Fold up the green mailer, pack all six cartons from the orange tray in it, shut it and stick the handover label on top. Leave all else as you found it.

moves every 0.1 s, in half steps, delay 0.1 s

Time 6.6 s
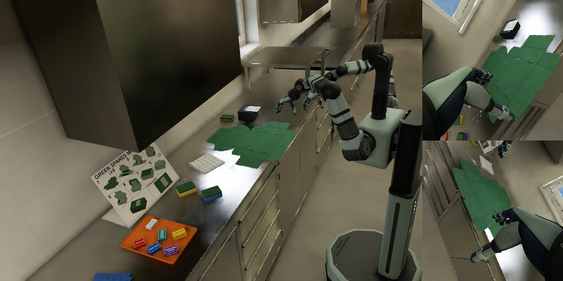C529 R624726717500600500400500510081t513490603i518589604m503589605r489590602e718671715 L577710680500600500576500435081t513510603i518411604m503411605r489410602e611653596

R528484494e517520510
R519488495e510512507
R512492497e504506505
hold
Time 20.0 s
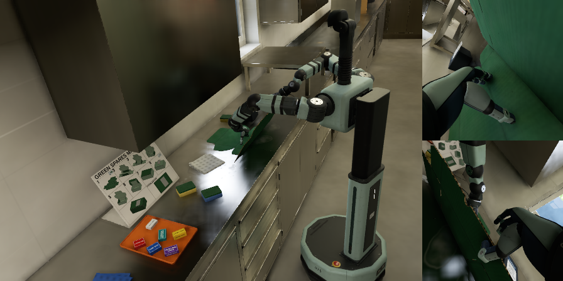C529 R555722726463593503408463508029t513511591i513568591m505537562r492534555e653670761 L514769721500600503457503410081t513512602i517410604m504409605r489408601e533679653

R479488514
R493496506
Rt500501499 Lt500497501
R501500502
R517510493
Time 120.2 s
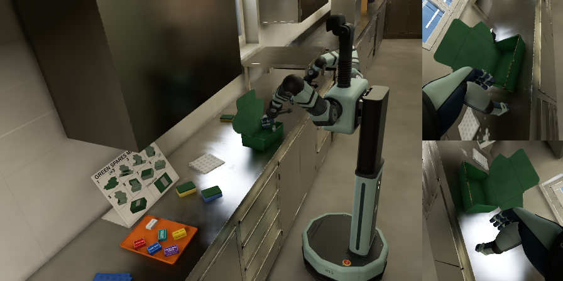C529 R606730748500600500400500500055t513506605i518573605m503573605r490573602e691669775 L552730672500600500534500406055t513495605i518427605m503427605r489427602e570639593

R501540498e498540501 L503540497e498540501
R503536497e498540501 L503536497e500540500
R501520498e499530498 L501520498e507532496
hold
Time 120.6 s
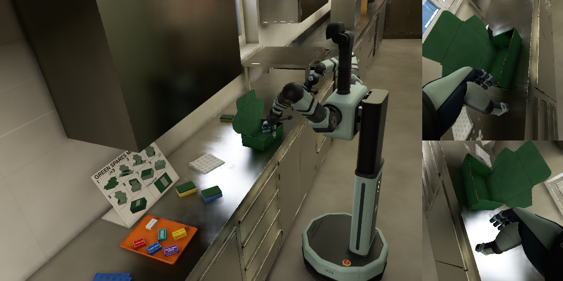C529 R606739748500600500400500500055t513506605i518573605m503573605r490573602e691678775 L552739672500600500534500406055t513495605i518427605m503427605r489427602e570648593

R502498499
L502500499
hold
hold
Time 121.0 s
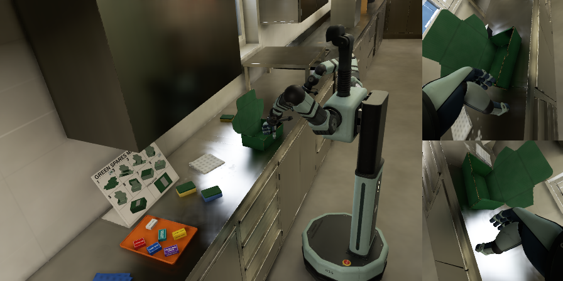C529 R606739748500600500400500500055t513506605i518573605m503573605r490573602e692680774 L552740672500600500534500406055t513495605i518427605m503427605r489427602e571650592

B500501500
B500504500
B500509501
B500514501
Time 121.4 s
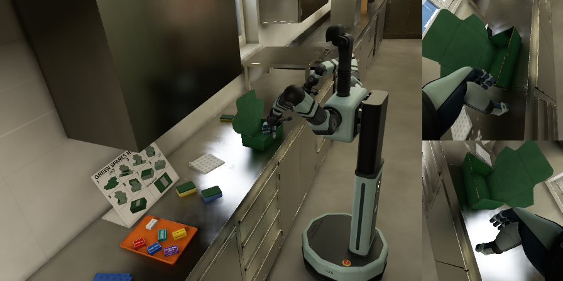C529 R605740748500600500400500500055t513506605i518573605m503573605r490573602e691680774 L552740672500600500534500406055t513495605i518427605m503427605r489427602e570650592

B500519501
B501524502
B501528502
B501533502
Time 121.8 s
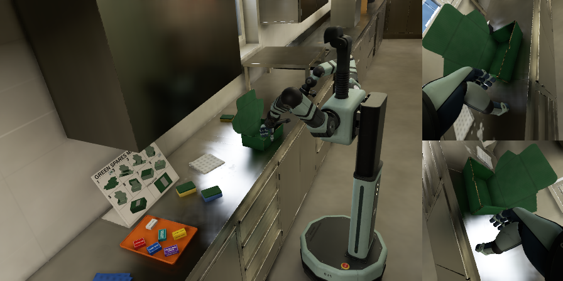C529 R600740741500600500400500500055t513506605i518573605m503573605r490573602e686679767 L547740665500600500534500406055t513495605i518427605m503427605r489427602e566650585

B501537502
B501540503
B501544503
B501549503
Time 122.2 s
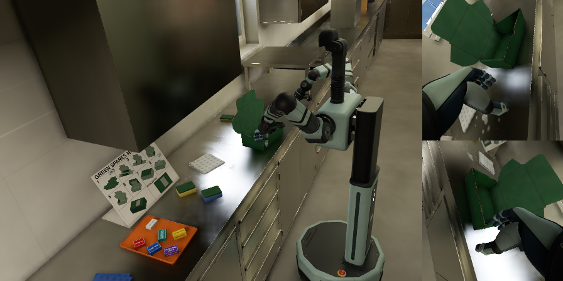C529 R590740728500600500400500499055t513506605i518573605m503573605r490573602e676680755 L537740652500600500535500406055t513495605i518427605m503427605r489427602e557650572

B501552503
B501554504
B501558504
B501560504
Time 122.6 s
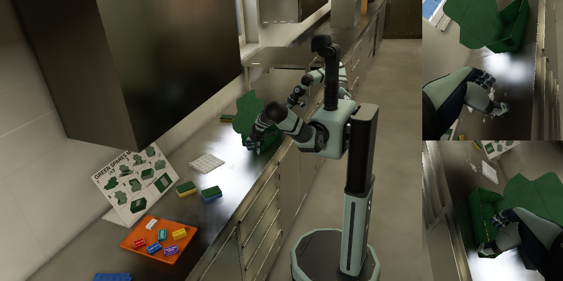C529 R576740709500600500400500498055t513506605i518573605m503573605r490573602e661680737 L524740632500600500536500407055t513495605i518427605m503427605r489427602e544650552

B502563504
B502565505
B501568505
B501569504
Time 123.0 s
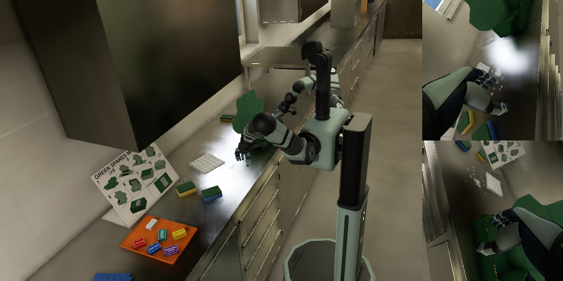C529 R558740686500600500400500497055t513506605i518573605m503573605r490573602e643680715 L508740608500600500537500407055t513495605i518427605m503427605r489427602e529650529

B502571504
B502571505
B501570505
R502500499 B501572505
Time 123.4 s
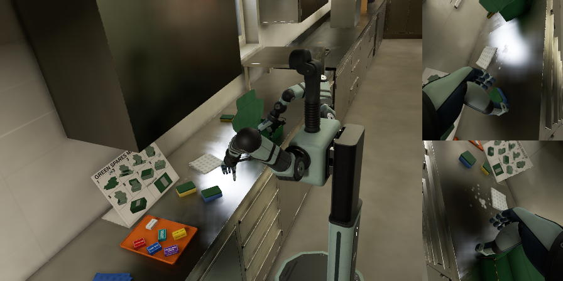C529 R539740659500600500400500495055t513506605i518573605m503573605r490573602e624680690 L490740581500600500538500408055t513495605i518427605m503427605r489427602e512650502

B502572505
B502571505
B501571505
B501568504
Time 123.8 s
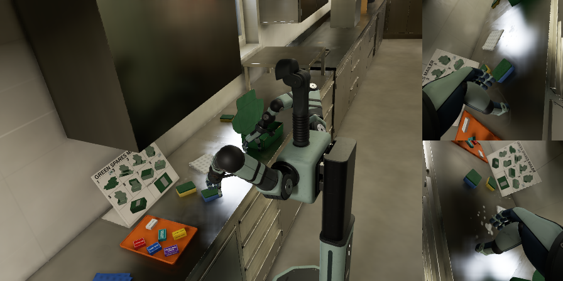C529 R520740632500600500400500494055t513506605i518573605m503573605r490573602e604680664 L472740553500600500540500408055t513495605i518427605m503427605r489427602e495650474

B502568504
B502566504
B501564504
B501562504
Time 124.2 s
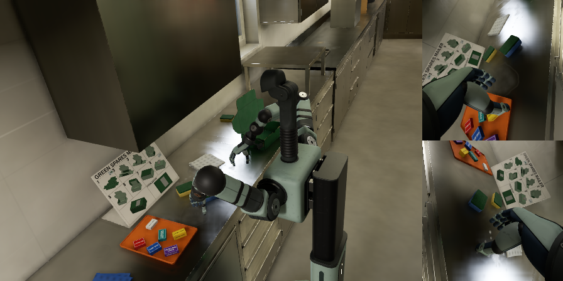C529 R503740606500600500400500492055t513506605i518573605m503573605r490573602e587680639 L455740526500600500541500409055t513495605i518427605m503427605r489427602e480650449

B501559504
B501556504
B501553504
B502549504
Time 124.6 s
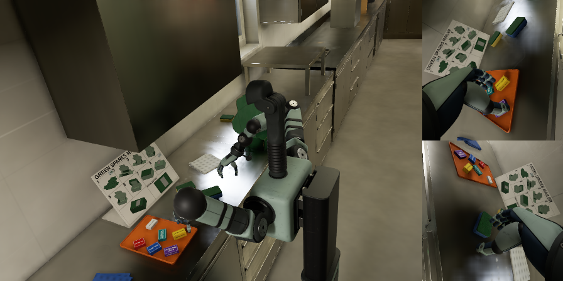C529 R488740583500600500400500491055t513506605i518573605m503573605r490573602e571680617 L441740503500600500542500409055t513495605i518427605m503427605r489427602e467650425

B502546503
B501542502
B500538502
B501534503
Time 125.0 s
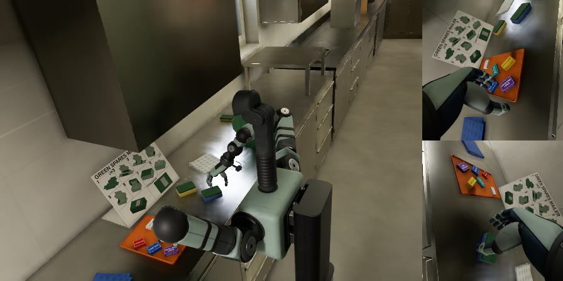C529 R474740563500600500400500490055t513506605i518573605m503573605r490573602e557680596 L429740482500600500543500410055t513495605i518427605m503427605r489427602e455650403

B501530502
B501524501
B500520501
B500516502
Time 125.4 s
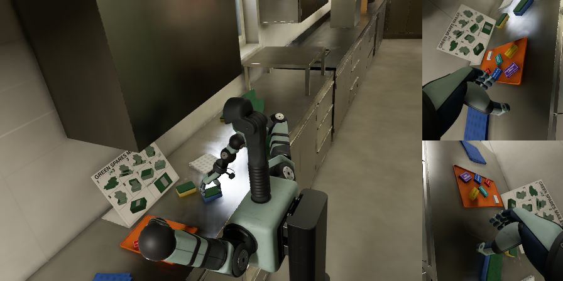C529 R468740552500600500401500490055t513506605i518573605m503573605r490573602e551680588 L423740472500600500543500410055t513495605i518427605m503427605r489427602e450650395

B500512501
B500506500
hold
hold
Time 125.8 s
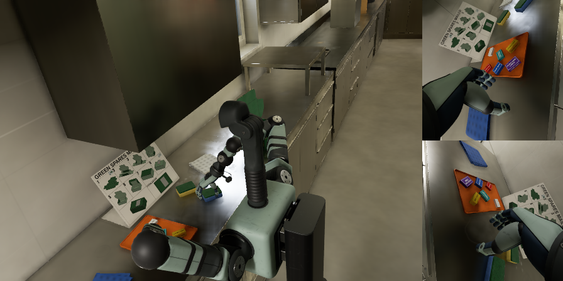C529 R465740548500600500401500489055t513506605i518573605m503573605r490573602e548680584 L420740467500600500544500410055t513495605i518427605m503427605r489427602e448650390

L481498534497498505500i500499500m500499500r500499500
L457500564496494507500
L451506576496494507500
L451510578496494507500
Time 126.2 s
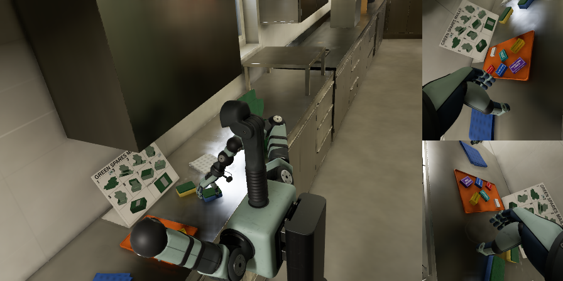C529 R466740548500600500401500489055t513506605i518573605m503573605r490573602e548679584 L416740474497600498546500411056t512495605i518427605m503427605r489426602e444648400

L452512575496494509500
L454514573496494509500
L453518571498494509500
L451522572498496509500
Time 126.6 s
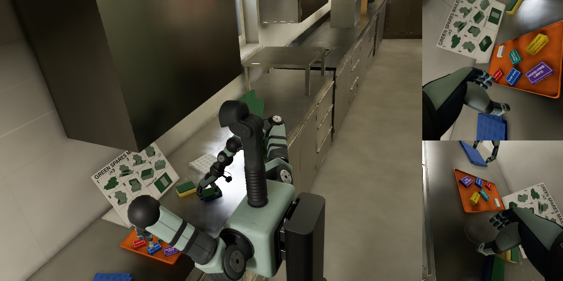C529 R466740548500600500401500489055t513506605i518573605m503573605r490573602e548680584 L404743491492599494550499413056t512495605i518426605m503426605r489426602e439648422

L450528574496496507500
L451530572496494507500
L455530569496494509500
L461530561498494509500
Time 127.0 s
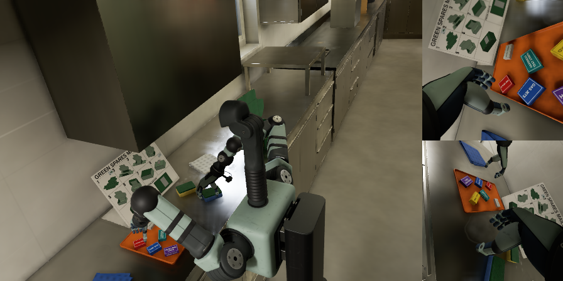C529 R466740548500600500401500489055t513506605i518573605m503573605r490573602e548680584 L393749508487599490553499415056t512495605i518426605m503426605r489426602e434655442

L475520538
L488508516
L494502502501500502500
hold
